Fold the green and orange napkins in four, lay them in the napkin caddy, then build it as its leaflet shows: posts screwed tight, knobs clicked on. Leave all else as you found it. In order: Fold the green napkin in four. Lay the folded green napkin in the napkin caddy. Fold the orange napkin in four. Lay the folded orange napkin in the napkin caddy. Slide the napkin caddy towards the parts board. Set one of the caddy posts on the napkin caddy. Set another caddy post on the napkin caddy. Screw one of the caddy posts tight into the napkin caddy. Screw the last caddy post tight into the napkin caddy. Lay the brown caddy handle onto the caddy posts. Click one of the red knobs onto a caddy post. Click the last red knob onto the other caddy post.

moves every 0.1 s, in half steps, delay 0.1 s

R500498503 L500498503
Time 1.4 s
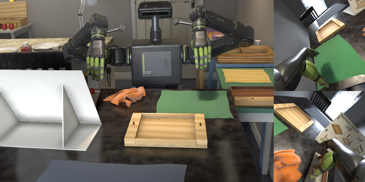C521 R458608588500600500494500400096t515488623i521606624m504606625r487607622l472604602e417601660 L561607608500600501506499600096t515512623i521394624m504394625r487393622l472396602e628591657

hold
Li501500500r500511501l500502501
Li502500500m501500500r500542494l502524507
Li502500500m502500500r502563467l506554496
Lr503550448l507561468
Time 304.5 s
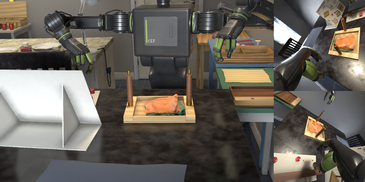C521 R434605591500600500592500460044t515517625i524576626m506576625r490540566l478539560e400566670 L579587559500600499578501563042t515481624i524425625m507424625r490460566l479460559e653567618

R449536525501464501500e501504493 L527496499501512499500
R465556518501466501500 L523496497500512500500
R482576510500468500500 L518498499500510500500
R493578504500472500500 L514498500500508500500
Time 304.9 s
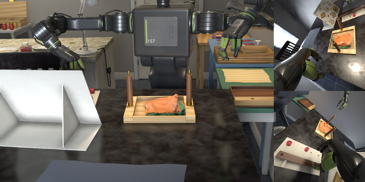C521 R425615595500600500599500484044t515517625i524576626m506576625r490540566l478539560e400569668 L584586558500600500583500555042t515481624i524425625m507424625r490460566l479460559e654567619

R499564501499480501500 L511498500500506500500
R500536503499490501500
hold
hold
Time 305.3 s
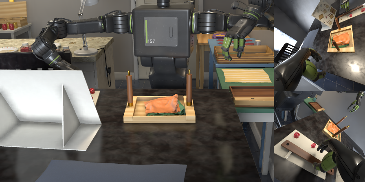C521 R424627595500600500600500497044t515517625i524576626m506576625r490540566l478539560e401573666 L586586558500600500585500552042t515481624i524425625m507424625r490460566l479460559e654567620

hold
hold
hold
L501500501
hold
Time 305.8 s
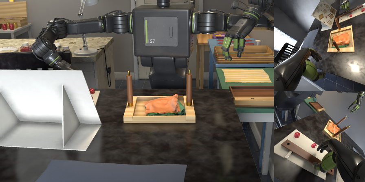C521 R424627595500600500600500497044t515517625i524576626m506576625r490540566l478539560e401573666 L586586558500600500585500553042t515481624i524425625m507424625r490460566l479460559e654567620

hold
hold
R496524504t500501500i500499500
R491548506
R493550504
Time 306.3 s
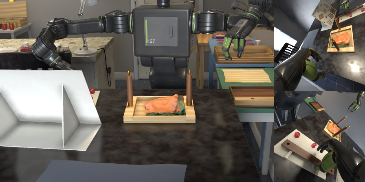C521 R424629595500600499600500497044t515517625i524576626m506576625r490540566l478539560e401573666 L586586558500600500585500553042t515481624i524425625m507424625r490460566l479460559e654567620

R497536503500500500500
R500518503e501502496
Re500492497
hold
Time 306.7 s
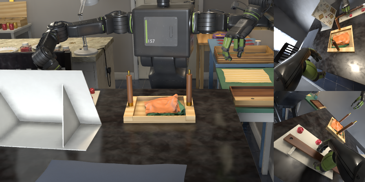C521 R423637596500600500600500497043t515518625i524576626m506576625r490540566l478539560e401576665 L586586558500600500585500553042t515481624i524425625m507424625r490460566l479460559e654567620

hold
Rt500506500i500492500m500494500
Rt500512500i500488500m500488500
Ri500493500
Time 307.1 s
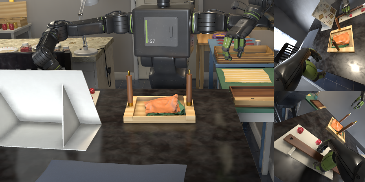C521 R423637596500600500600500497040t515519625i524574626m506575625r490540566l478539560e401575665 L586586558500600500585500553042t515481624i524425625m507424625r490460566l479460559e654568620

Rt500505500i500495500m500495500
Rt500504499i499495499m500499499
Rt501513496i499491497m500495497r500500498l501501498
Rt502520493i498489496m500492496r500500497
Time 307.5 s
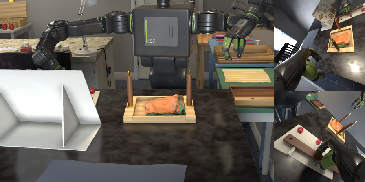C521 R423637596500600500600500497025t515526625i524566626m506567626r490540566l478539560e401575665 L586586558500600500585500553042t515481624i524425625m507424625r490460566l479460559e654568620

Rt502518494m500493497r500500497l501500497
Rt502520494i498489497m500491497r500500497l501500497
Rt502522493i498487496m500490497r500500497
Rt502524492i498486496m500489496r500500497l500500498
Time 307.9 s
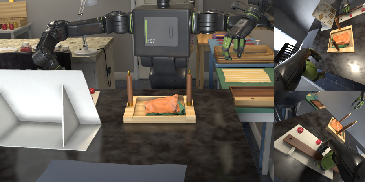C521 R423637596500600500600500497023t515528624i524565625m506566624r490540562l479539557e401575665 L586586558500600500585500553042t515481624i524425625m507424625r490460566l479460559e654568620

R501494501t502523492m499490496r500500497l500500498
R501478501t503522493i499487496l500500498
R499460501t503521494i499488497m499491497r500501497l500501498
R500452503t503520494l500501498
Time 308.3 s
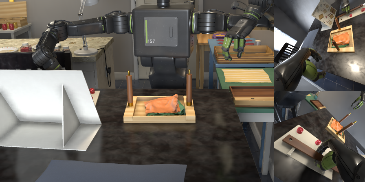C521 R423634596500600500600500497022t515527624i524565626m506565625r490540559l479540553e401574666 L586586558500600500585500553042t515481624i524425625m507424625r490460566l479460559e654568620

R500454503t502519495i498489497m500492498
R500472503t502517496i498490497m500493498r500501499l500501499
R501490501t502515496i498491497m500494498l500501499
Rt502513497i499492498m500495498r499502499
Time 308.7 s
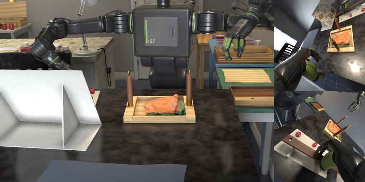C521 R423627596500600499600500497023t515527624i524565626m506565625r490541557l478541552e400572666 L586586558500600500585500553042t515481624i524425625m507424625r490460566l479460559e654568620

Rt502511497i499493498m500496498
R501494501t502510497i499494498
R508472500500504500500t501510498m500497499
R517444497500510500500t501512497i499493498m500496499
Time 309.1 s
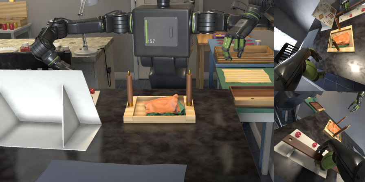C521 R423626596500600500600500496024t515526624i524565626m506565625r490543556l478541551e400572666 L586586558500600500585500553042t515481624i524425625m507424625r490460566l479460559e654568620

R525418494500514500500t502518496i499491498m499494498
R533402490500516500500t502519494i499490497m499493497
R537404489500520500500t502518495e503464497
R541414487500522500500t502516495i498490497
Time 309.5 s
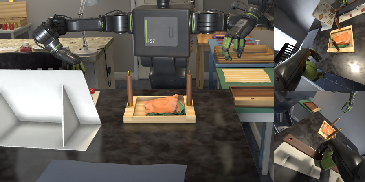C521 R429609593500600500599500485023t515527624i524565626m506566625r490543556l478541551e401566667 L586586558500600500585500553042t515481624i524425625m507424625r490460566l479460559e654568620

R547434485500528500500
R552454482500532500500t502515496m500494498
R558468482499534499500t502516496
R559474480499536499500t502517495m500493498
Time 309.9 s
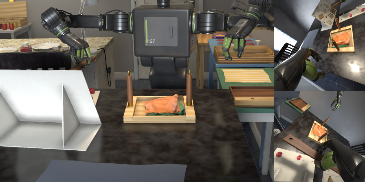C521 R438597590499600500595501467023t515527624i524565626m506565625r490543556l478541551e401562666 L586586558500600500585500553042t515481624i524425625m507424625r490460566l479460559e654568620

R561476479499536499500
R562478480500536500500
R562478480500538500500e510472482
R562478480499538499500e511466483
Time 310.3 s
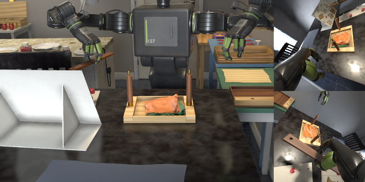C521 R451592585499600500583500444023t515527624i524565626m506565625r490543556l478541551e402559663 L586586558500600500585500553042t515481624i524425625m507424625r490460566l479460559e654568620

R562478480499536499500t502516496
R564482479500536497500
R569488476499538499500
R574492475500538500500
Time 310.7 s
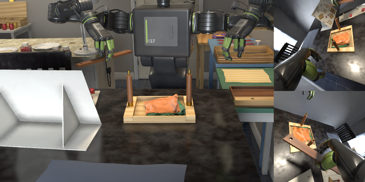C521 R465588580500600500564500423023t515527624i524565626m506565625r490543556l478541551e406552658 L586586558500600500585500553042t515481624i524425625m507424625r490460566l479460559e654567620

R576496475500536500500
R576498475499536499500e550454445
R576498475499538499500t501515496i499491498m500494498e560448444
R576496475499538499500
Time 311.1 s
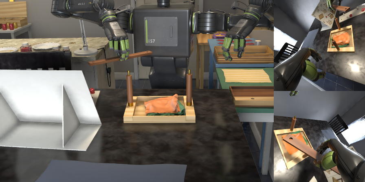C521 R484587573500600500537500407023t515527624i524565626m506565625r490543556l478541551e418540643 L587586558500600500585500553042t515481624i524425625m507424625r490460566l479460559e654567620

R576498475499538499500
R576502475500538500500
R581510471500536500500t501513497i499492498m500495498
R584516471499534499500e601480439
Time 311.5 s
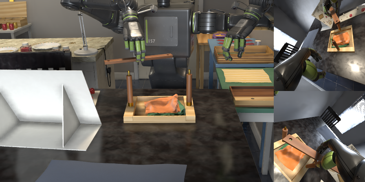C521 R501588566499600500510500401023t515527624i524565626m506565625r490543556l478541551e436533630 L587586558500600500585500553042t515481624i524425625m507424625r490460566l479460559e654567620

R576520475499530499500t501512497e595486451
R558518482499522499500i499493498
R531510492500512500500m499496498
hold
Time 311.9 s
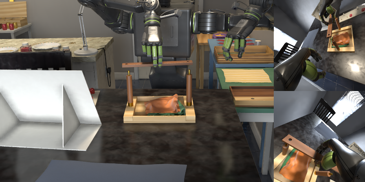C521 R515592561500600500492500400023t515527624i524565626m507565625r490543556l478541551e449531623 L587587558500600500585500553042t515481624i524425625m507424625r490460566l479460559e654567620

hold
R496498504499500499500
Rt502514497i498492498m500495499
hold
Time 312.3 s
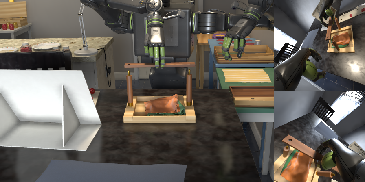C521 R516592560500600500490500401023t515527624i524565626m506566625r490543556l478541551e451532622 L586586558500600500585500552042t515481624i524425625m507424625r490460566l479460559e654567620

R501498504
R499506513500502500500t502513497
R494514523500506500500t502512497
R491518523500506500500t502511498i499493498
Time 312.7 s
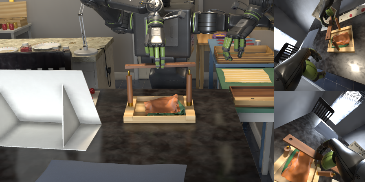C521 R516593561500600500489500401023t515527625i524565626m506566625r490543556l478541551e451532622 L587586558500600500585500553042t515481624i524425625m507424625r490460566l479460559e654567620

R494516520500504500500t502510498m500496499
R497514511t501509498
R499510504i500494498m500497499
R500510503t501509498m500498499
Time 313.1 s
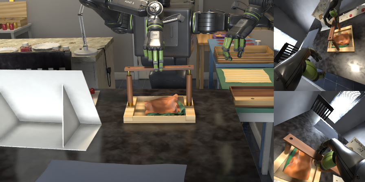C521 R515597565500600500486500401024t516526625i524565626m506565625r490543556l478541551e450532622 L587586558500600500585500553042t515481624i524425625m507424625r490460566l479460559e654567620

R499510504i500495499r500500501
Rt501511498i499494499m500497499
Rt501513496i499493498m500496498
Rt501513497r500501499
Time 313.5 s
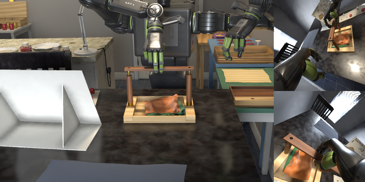C521 R515598565500600500486500401024t516526625i525565626m506566625r490543557l478541551e450533621 L587586558500600500585500553042t515481624i524425625m507424625r490460566l479460559e654567620

Rt501512497m500496499
Rt501516496i498491498m500494499
R499498504t501518495i498490497m500493498
R500492503
R499490501t501516496m499494498
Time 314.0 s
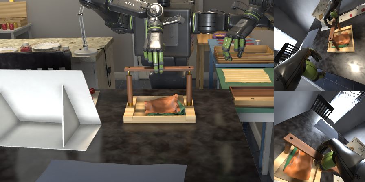C521 R515598565500600500486500401023t516527624i524565626m506565625r490543556l478541551e450533621 L587586558500600500585500553042t515481624i524425625m507424625r490460566l479460559e654567620

R497488503t502515496i499491498
hold
Rt502514496i499492498m500495498
Rt501513497
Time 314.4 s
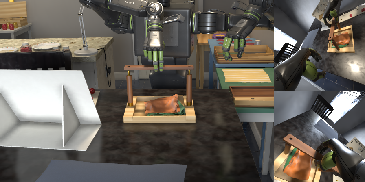C521 R515597565500600500486500401023t515527624i524565626m506565625r490543556l478541551e450532622 L587586558500600500585500553042t515481624i524425625m507424625r490460566l479460559e654567620

Rt501512497m500496498
Ri499493498
R499498501500498500500t501511498m500496499
R497498503500496500500t502512497
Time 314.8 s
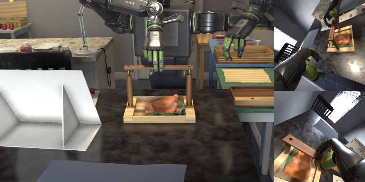C521 R515597565500600500486500401024t515527624i525565626m506566625r490543556l478541551e450532622 L587586558500600500585500553042t515481624i524425625m507424625r490460566l479460559e654567620

R497500503t502513497i498492498
hold
Rt502512497i499493498
hold
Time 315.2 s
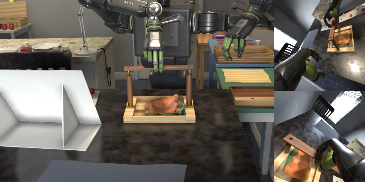C521 R515597565500600500488500401024t515527625i524565626m506566625r490543556l478541551e450533622 L587586558500600500585500553042t515481624i524425625m507424625r490460566l479460559e654567620

Rt501511498
hold
hold
R499500504t501510497i499494498
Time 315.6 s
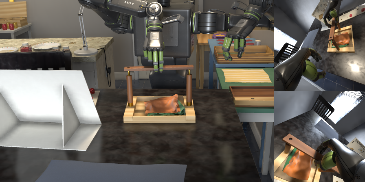C521 R515597565500600500488500401024t515526625i525565626m506565625r490543556l478541551e450533622 L587586558500600500585500553042t515481624i524425625m507424625r490460566l479460559e654567620

R499502504t502509498m500497499
R500504503i499495499
R499504501t502512497i499494498
R499506501t501513497i498493498m500496498
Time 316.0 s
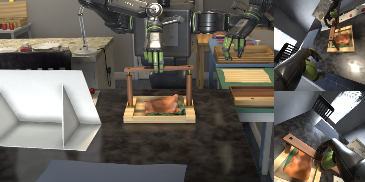C521 R515598565500600500488500401024t516526625i525565626m506565625r490543556l478541551e450533621 L587586558500600500585500553042t515481624i524425625m507424625r490460566l479460559e654567620

R497506503
Rt501514497i499492498m500495498
Rt502515496i499491498
Rm500494498
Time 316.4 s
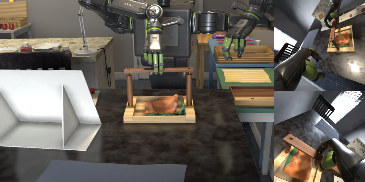C521 R515600565500600500488500401023t515527625i524565626m506566625r490543556l478541551e450534621 L587586558500600500585500553042t515481624i524425625m507424625r490460566l479460559e654567620

hold
R500498503t502513497
R500506503i499492498m499495499e504498499
R499514504t501512497e506502497
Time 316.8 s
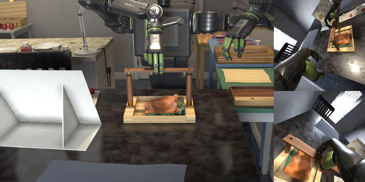C521 R515600565500600500488500401023t516527625i524565626m507565625r490543556l478541551e450534621 L587586558500600500585500553042t515481624i524425625m507424625r490460566l479460559e654567620

R497516503e503506494
R497518503t501511497i499493498m500496498e503508494
R500510503t501510497
Rt501509498m500497499
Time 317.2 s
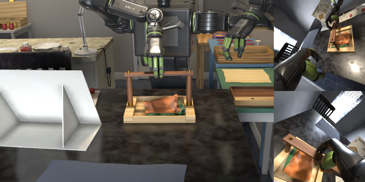C521 R515603564500600500487500401023t515526624i525564626m506565625r490543556l478541551e450534620 L587587558500600500585500553042t515481624i524425625m507424625r490460566l479460559e654567620

Rt502512497m500496499
Rt502518495i498491497m500494498
Rt502514497i498493498m500495498
Rt501504499i500498499m500498499
Rt500498500i501501500m500501500
Rt500496500i501503500m500504500
Rt500495500i500505500m500506500
Rt500491500i499511500m500509500r500498503l500500503
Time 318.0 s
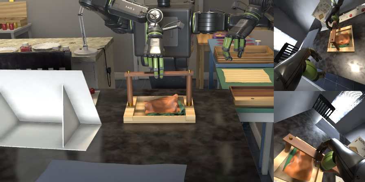C521 R515604565500600500487500401027t515524624i525566626m506567625r490543556l478541551e450535620 L587586558500600500585500553042t515481624i524425625m507424625r490460566l479460559e654567620

Rt500495500i499508500r500499503l500499503
Rr500498506l501498506
R497498503m500501500r500499503l500499503
Rr500500502l500500503
